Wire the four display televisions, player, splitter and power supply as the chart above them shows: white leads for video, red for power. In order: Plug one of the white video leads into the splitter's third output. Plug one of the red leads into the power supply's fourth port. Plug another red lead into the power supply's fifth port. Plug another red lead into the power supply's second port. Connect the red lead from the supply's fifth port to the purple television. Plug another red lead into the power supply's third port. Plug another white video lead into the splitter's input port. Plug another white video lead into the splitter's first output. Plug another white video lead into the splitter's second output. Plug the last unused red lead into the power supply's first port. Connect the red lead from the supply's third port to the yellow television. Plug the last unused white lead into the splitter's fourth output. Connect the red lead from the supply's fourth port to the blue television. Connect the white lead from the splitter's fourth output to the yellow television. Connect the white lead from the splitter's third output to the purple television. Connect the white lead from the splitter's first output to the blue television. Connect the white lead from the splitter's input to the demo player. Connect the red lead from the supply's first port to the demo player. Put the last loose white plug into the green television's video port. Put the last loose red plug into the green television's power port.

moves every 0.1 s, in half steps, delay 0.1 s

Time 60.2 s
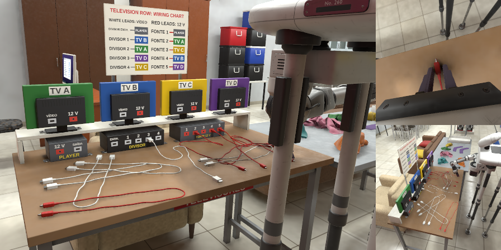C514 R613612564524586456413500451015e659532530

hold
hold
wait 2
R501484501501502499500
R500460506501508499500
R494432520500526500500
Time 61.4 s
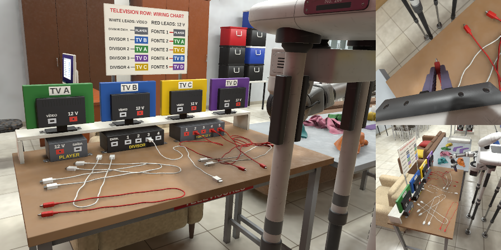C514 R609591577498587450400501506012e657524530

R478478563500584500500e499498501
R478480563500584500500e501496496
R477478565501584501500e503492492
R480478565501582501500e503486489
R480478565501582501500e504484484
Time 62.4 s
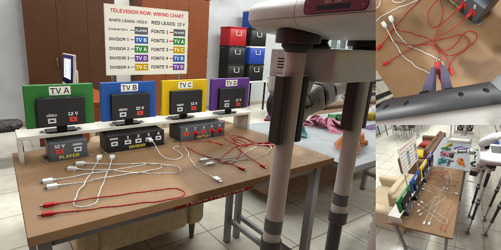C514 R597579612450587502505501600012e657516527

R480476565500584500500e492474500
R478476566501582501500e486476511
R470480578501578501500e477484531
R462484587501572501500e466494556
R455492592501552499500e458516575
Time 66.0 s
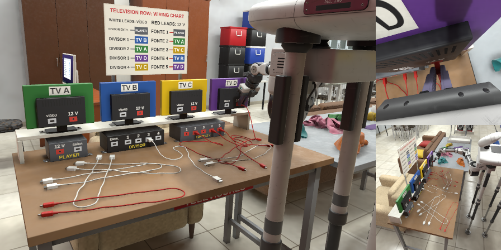C514 R574571664474586543586500551012e631518559

hold
hold
R501500499500500500515
hold
hold
hold
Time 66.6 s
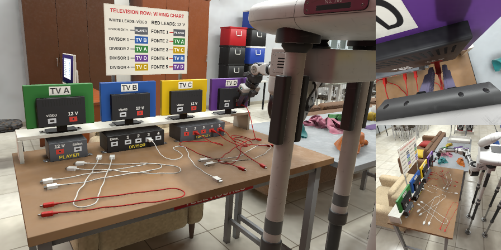C514 R574572664474586543586500551027e631518559

R500498500
R507488487499500499500
R517474472
R530466451
R542466431e554466438
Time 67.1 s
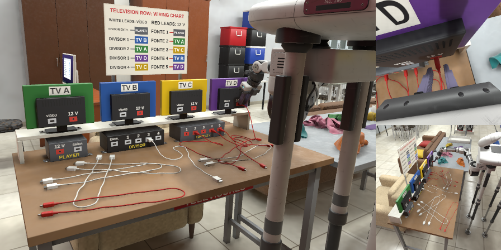C514 R576568660475587543586500551027e633516556

R555478413499506501500e567476423
R562496400499516501500e573490412
R555522416499540501500e557502427
R539542442499564501500e533510459
R523558469499578501500e504508499
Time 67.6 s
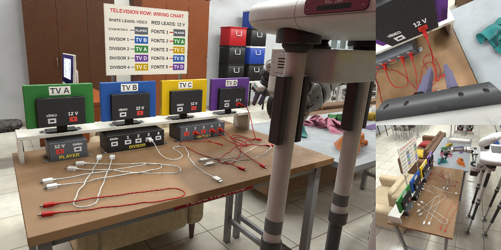C514 R590568638484587547595500532027e649511537

R514562486499584501500e487518530
R509562494499584501500e474528551
R507562496499584501500e463518556
R509562494500582500500e454514559
R510560493500582500500e451520559
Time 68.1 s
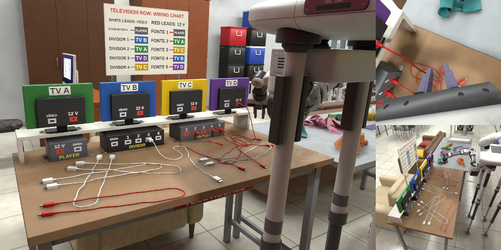C514 R594584634521587544590500457027e646516544

R509552494500572500500e454524553
R506542494500560500500e461526543
R504532496500544500500e473520529
R503522497500528500500
R501510499500514500500
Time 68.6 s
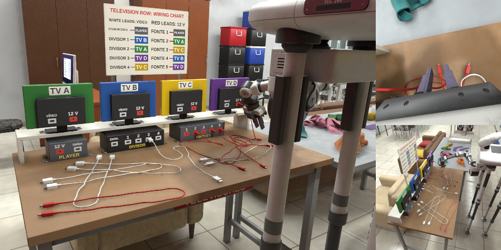C514 R596595633542587527554500416027e635522556

hold
hold
R499512501494498508500
R496526501489496520500
R496536501484494527500
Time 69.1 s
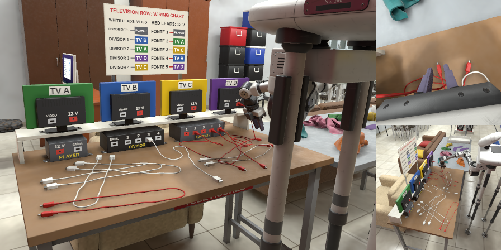C514 R596598633539589523551500414027e634524558

R494540500484492527500
R496542499487494521500
R497540500493496513500
R499534501e499518504
R500526500e499504501
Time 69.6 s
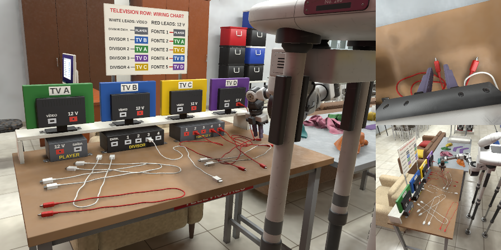C514 R595608633520597514555500417027e638534556

R500512500500500500500e497504503
R499504499500500500473e500504500
R500500500
hold
hold
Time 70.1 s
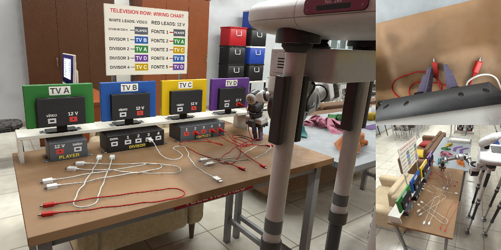C514 R595611633521597514556501417027e638535556

hold
hold
hold
hold
R500478500501500496500
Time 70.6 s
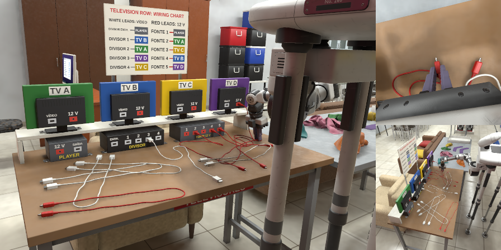C514 R595611633521597514556501417012e638535556

R500452500504500490500
R499426501510500485500e492448500
R499410501513500482500e489434497
R497400500513498479500e487432496
R489400494511490480500e489436491
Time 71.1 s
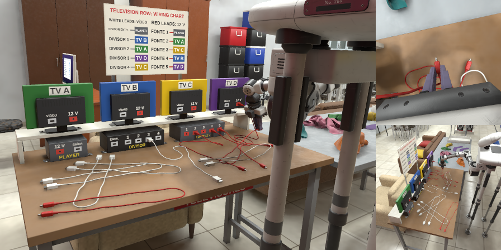C514 R595594633532592522556500417012e637525556

R461422480511468486500e502446482
R432448465510444490500e512458475
R413476454506428494500e517476475
R403498447500420497500e521496479
R397514447500416500500e523512483
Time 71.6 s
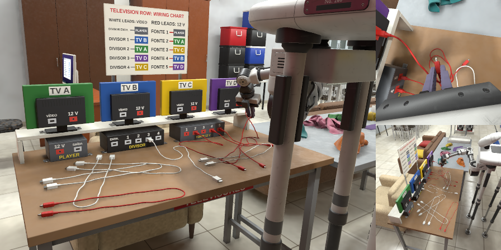C514 R579580625526586543586500450012e637512551

R396526445499416501500e520518489
R397538444499416501500e514528497
R397546447500416500500e508536506
R398556465500424500500e491542523
R401562488499436501500e471546539
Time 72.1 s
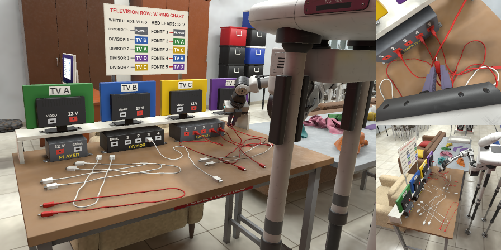C514 R552589611488586549597499525012e641518550

R415558525500456500500
R430550552500476500500
R447544563500490500500
R458536563e449528539
R473524549
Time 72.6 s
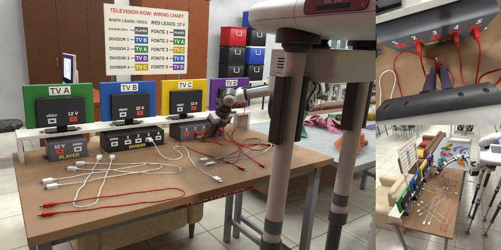C514 R532603620474587543585500552012e630530562

R483514534
R493506518
R499502507500500500500
hold
hold
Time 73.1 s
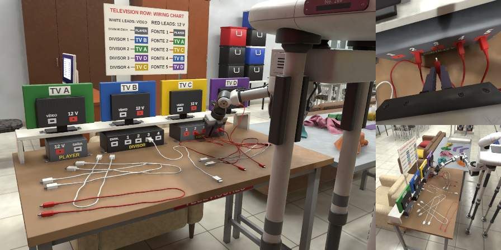C514 R529605626474587543585500552012e624533566

R503496511496502499500
R501494521493502496500
R500494523493502496500
R498498518494502497500
R496498513
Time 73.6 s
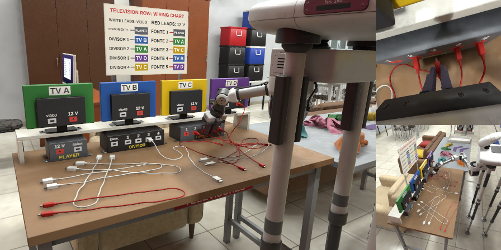C514 R529604630477589539586500551012e621532567

R494500511
R494500511
R493500513
R491500514
R491500517e484494507
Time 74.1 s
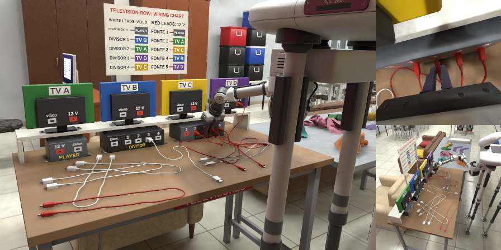C514 R527604633477590538586500551012e619533569

R490500521e484496507
R487500524
R488500523
hold
R497502508
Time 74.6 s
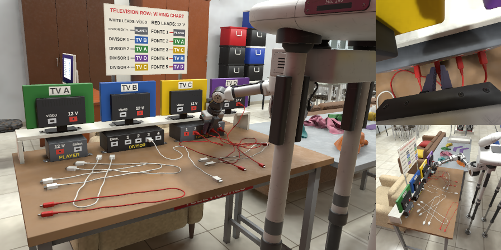C514 R526604634478591536586500551012e616532570

R500502503
R501500501
hold
hold
R500500503501500501515
hold
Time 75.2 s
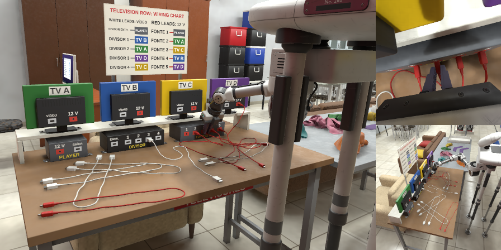C514 R526604634477590538586500551012e617532570

hold
hold
hold
hold
R506492492
R514478478
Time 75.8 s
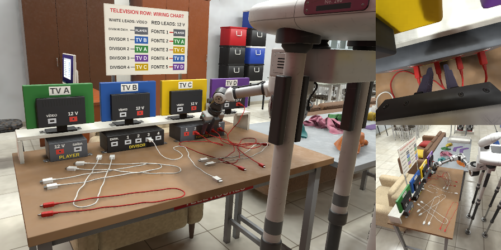C514 R527604635477589539586500551027e617533569

R526460458503500500508
R536450437e554458464
R542446417503500503500e564450451
R538446399506502506500e571454441
R507456393507504504500e540462461
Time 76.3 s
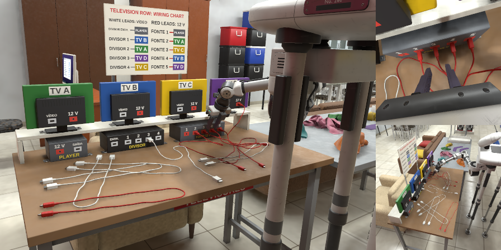C514 R534594621476588541586500551035e629524562

R454468402504506501500e486470503
R409482419501510501500e435482542
R385496434499510501500e396494563
R376502445499510501500e376498565
R375502447499510501500e362496557
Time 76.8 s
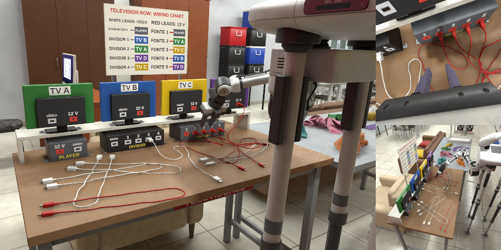C514 R521587597477586546589500545035e622518564

R376504448500512500500e358502547
R376506448499510499500e355508535
R376508448500510500500e354512523
R377510449500510500500e356514510
R379512448500510500500e357518497
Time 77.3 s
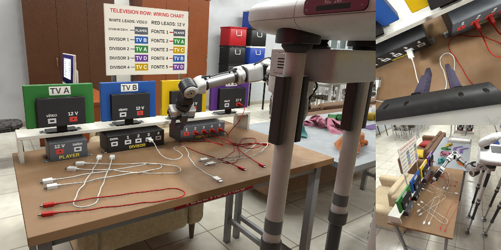C514 R487588584482586548594500535035e584519575

R379514448500510500500e360522486
R379516448500510500500e363526475
R379518448500510500500e365526462
R380518449500510500500e370526451
R379518451501510501500e376528439
